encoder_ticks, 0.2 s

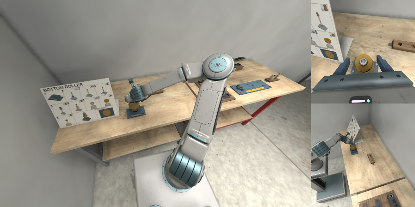R joints 44 50 85 131 69 -48 88, 544 178 172, 64 23 -73, 34 -94 1, 82. Torso joints 541. Base. Camera 0 133 699, 64 -15 -75, -23 -97 0
2548,2612,3012,3534,2838,1505,3048,82,541,0,0,2048

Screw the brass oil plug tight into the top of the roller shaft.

2549,2613,3012,3537,2836,1505,3050,82,541,0,0,2048
